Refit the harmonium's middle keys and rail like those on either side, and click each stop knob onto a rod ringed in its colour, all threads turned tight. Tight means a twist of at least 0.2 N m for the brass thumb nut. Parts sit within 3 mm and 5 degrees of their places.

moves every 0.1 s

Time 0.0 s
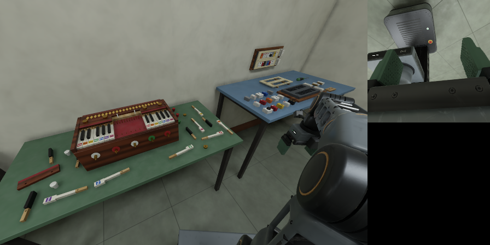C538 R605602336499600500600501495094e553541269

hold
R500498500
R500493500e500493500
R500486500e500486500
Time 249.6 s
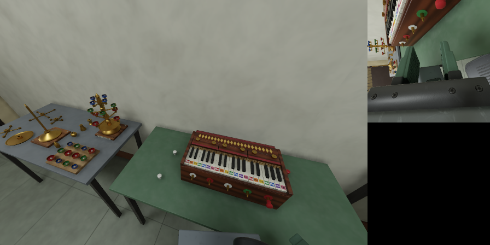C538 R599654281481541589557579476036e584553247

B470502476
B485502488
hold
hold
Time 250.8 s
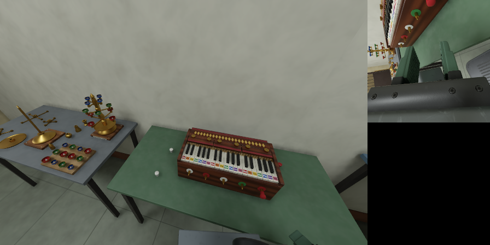C538 R601654285482547587552579468036e583551247

R523494541479512516500
R528492546477515518500
R530490550478518519500
R529490550480519518500
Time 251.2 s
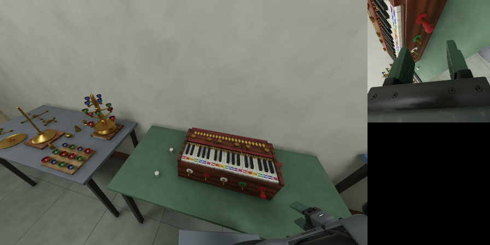C538 R611651301484566574525575439053e574546260

R529490549483520517500
R530489551486522517500
R531489553488523517500
R531491554490524517500
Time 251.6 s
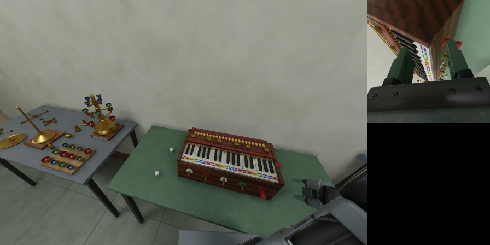C538 R624647326486578561481558421054e575547270

R532496556492525518500
R533502557494525519500
R533506558496525519500
R533510558498526519500
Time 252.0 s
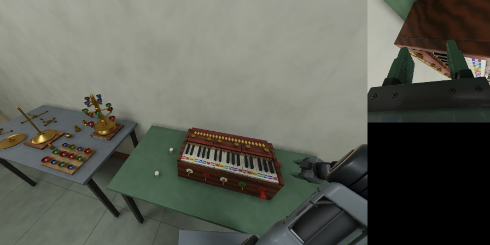C538 R637648350485580559440540431054e585556282

R530521554500524519500
R527534549502521518500
R525543546502519517500
R524545543503518516500
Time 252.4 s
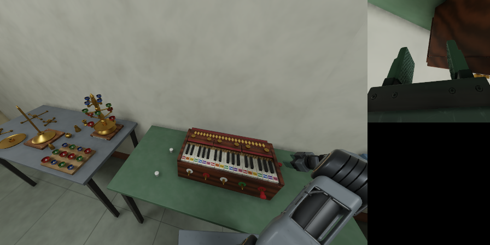C538 R648662370483575564415522452054e597575295

R524546543504517517500
R523545541504516517500
R519538534504513514500
R514529526504510511500
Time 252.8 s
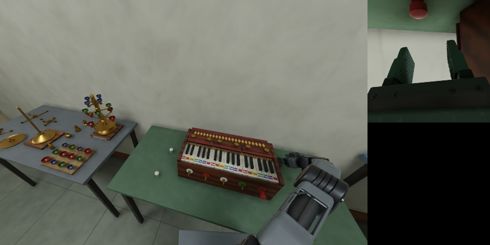C538 R656679386481568571404503472054e605603304

R508515514502506506500
hold
R501500500
hold
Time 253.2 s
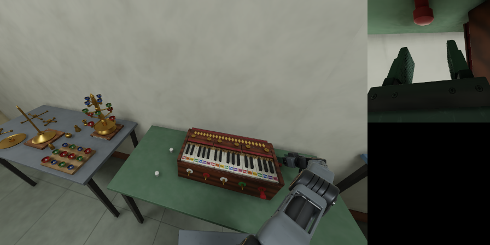C538 R658682388481566572403500475054e606612305

R501502500501500500486
R499510500
R498519500
R498520500
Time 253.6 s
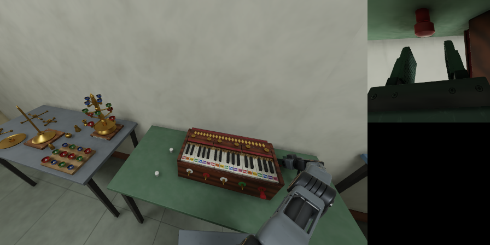C538 R657687388481566573403500475042e606615305

R499517500
R500515500
R500515500
R500510500
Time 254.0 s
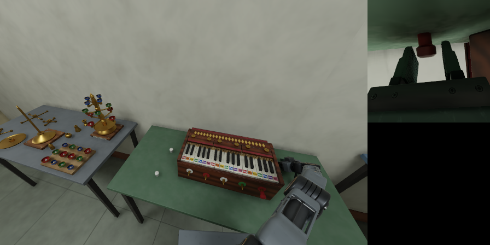C538 R657693388481566573403500475040e606621305

R501505500
hold
R500501500
hold
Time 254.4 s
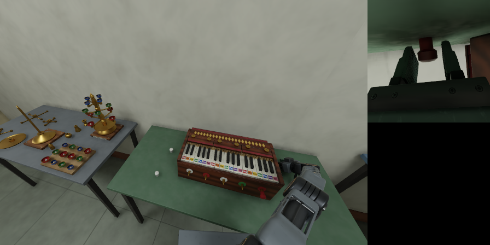C538 R657694388481566573403500475040e606623305

R500500500500500500460
hold
hold
hold
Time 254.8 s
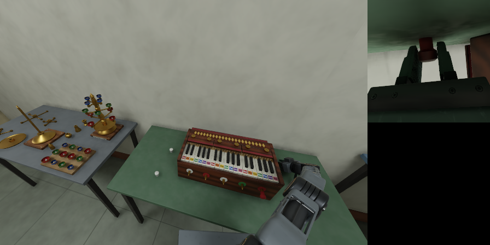C538 R657694388481566573403500475026e606623305

hold
hold
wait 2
R500487500
R499472500
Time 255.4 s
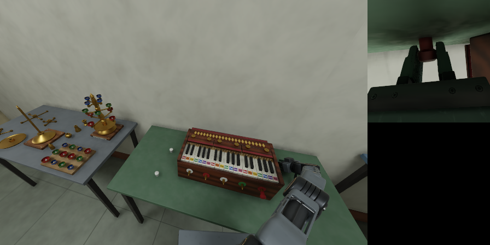C538 R657692388481566573403500475025e606621305

R494456501497499496500
R488449501494497493500
R483444502492496491500
R480442502491494489500
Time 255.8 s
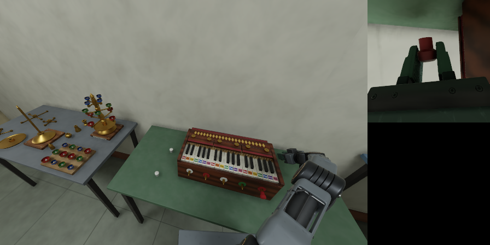C538 R653672388485572568404507472025e602598306

R477442503490493488500
R473443503488491487500
R465454502485487485500
R455464501482483482500
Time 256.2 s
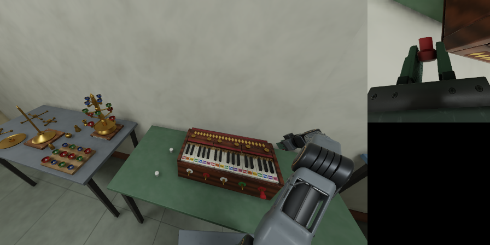C538 R642649389492584553412519457025e590577305

R445478500479478482500
R439490498478474483500
R438499496479472486500
R436502493481470490500
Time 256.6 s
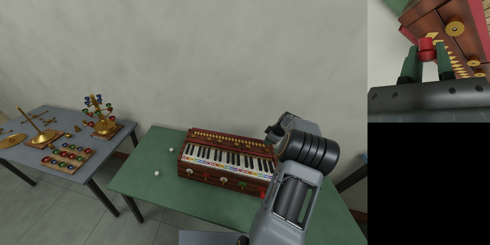C538 R618643388501597526438520424025e575566307

R436503490483469493500
R436503487485468496500
R437502484489467498500
R438502482492466500500
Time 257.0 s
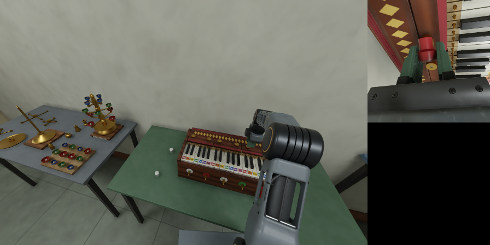C538 R591644383502600506481506402025e563560307

R439503479494466501500
R440504476496465500500
R442504473500464499500
R445504470503464497500
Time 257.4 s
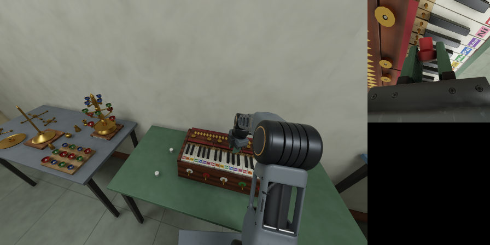C538 R566645373501600502531501405025e552552299

R447505467505463493500
R450505465506463488500
R456505464507464483500
R462504464507466478500
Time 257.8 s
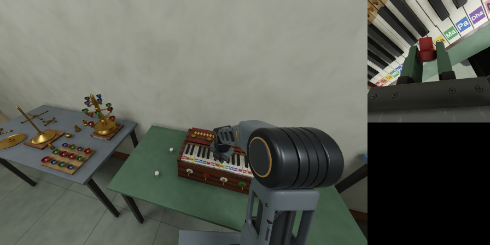C538 R546647358515598514575498434025e543545285

R469505466506470474500
R474508467505473471500
R479519470504477468500
R482531472503480465500
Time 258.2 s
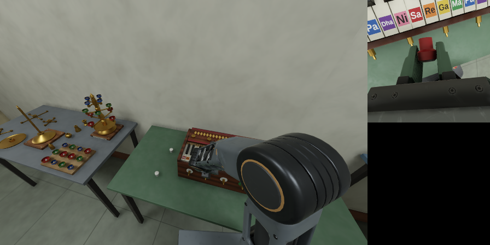C538 R534652343544584533588466468025e534543279

R485542475502484464500
R488547478502487465500
R493547485501491472500
R497542495501495481500
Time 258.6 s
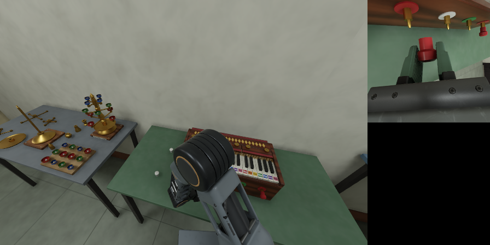C538 R530670334571554546567428482025e508560297

R504527509500498490500
R506510520
R506501516
R502500506500500500500
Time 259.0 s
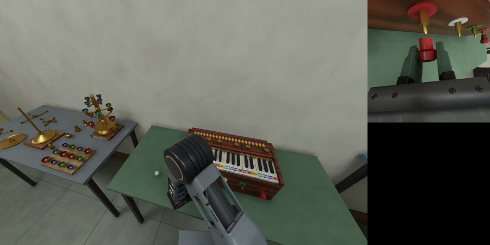C538 R531677339574547547560422483025e504570304

hold
hold
hold
R501500500
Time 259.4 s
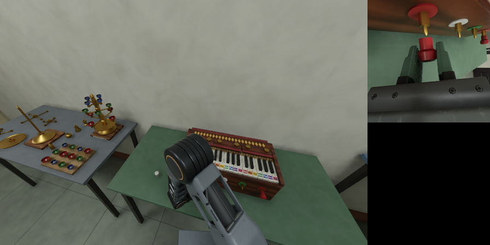C538 R531677339574547547560422483025e504570305

R502500500
R503500502
R502500504
R502500506
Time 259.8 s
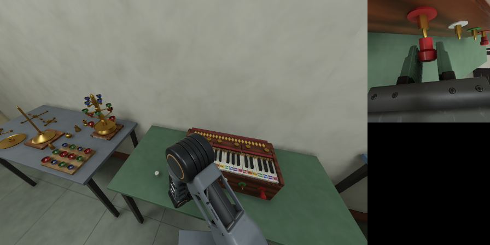C538 R532677341574547547560422483025e505570305

R502500506
R502500505
R501500505
hold
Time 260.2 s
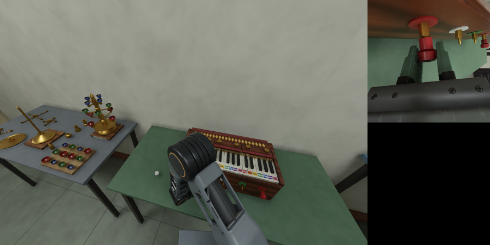C538 R533677343574547547560422483025e506570306

hold
hold
R501500502
R502500504
R502500506
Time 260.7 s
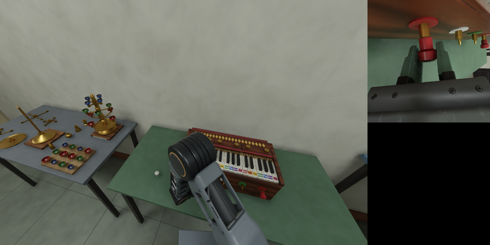C538 R533677343574547547560422484025e506570307

R502500507
R502500508
R503500509
hold
hold
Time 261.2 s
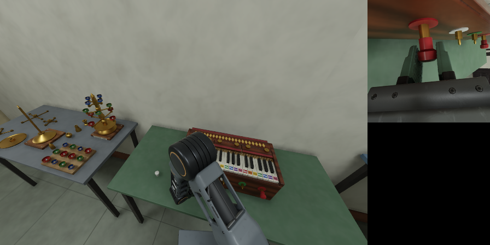C538 R533677344574547547560422484025e506570307

R502500503
R500500498
R500500497
hold
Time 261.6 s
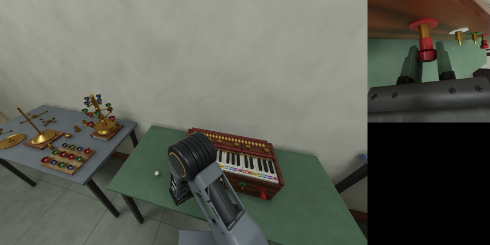C538 R533677343574547547560422484025e506570306

hold
R501500499501500499511
R501500500
hold
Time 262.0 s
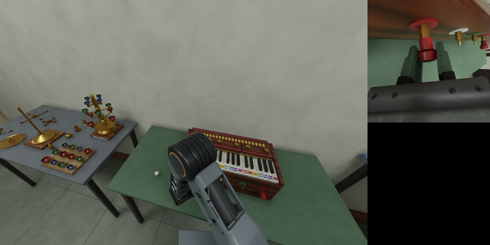C538 R533677343574547548560422484025e506570307

R501500500500501500500
hold
R500500500
hold
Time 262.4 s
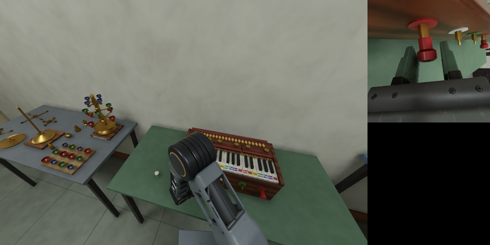C538 R533677343575547547560422484036e506570307

hold
hold
R497500489
R493497478
R491485478500500501500
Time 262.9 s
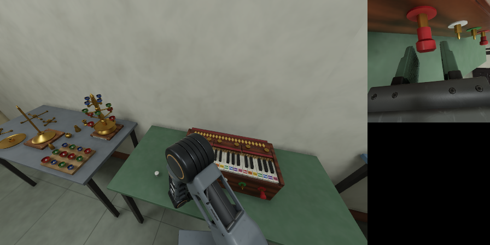C538 R532677338575547547560421484036e504569304

R490472487499501504518
R485462498496503509500
R477460507493505515500
R464473515488509523500
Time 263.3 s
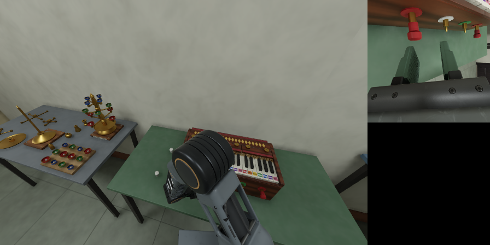C538 R525663337570558542568429485036e512555292

R452489521484512530500
R445499524483514532500
R444500524481516532500
R444500523479517530500
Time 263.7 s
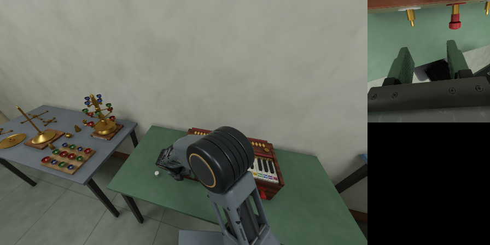C538 R506660344546587516588456483054e518553293

R443499523478517529500
R442499522476517528500
R444502522475517527500
R449516520476516523500
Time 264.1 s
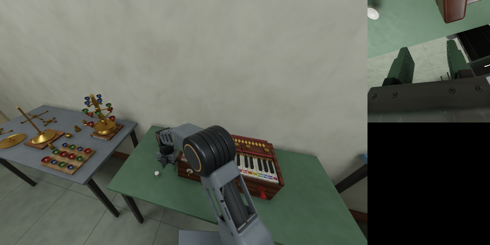C538 R479659355502597474594490467054e515564307

R456532517478513519500
R462544514480511515500
R468547512482510513500
R476541509485508510500
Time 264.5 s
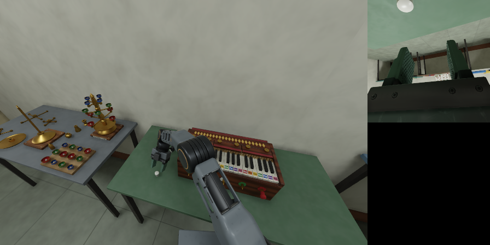C538 R462674361474583450588500453054e510589322

R483531507489505507500
R491518503494503504500
R497508500
hold
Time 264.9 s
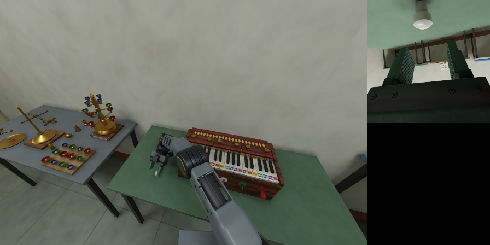C538 R457682363466575443586501449054e509603326

hold
hold
hold
R500510500500500499486
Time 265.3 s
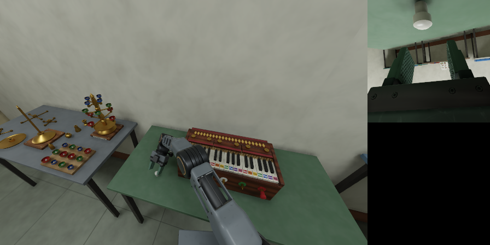C538 R457682363466575444586501449054e509603326

R499518500
R499520500
R499516500
R500515500
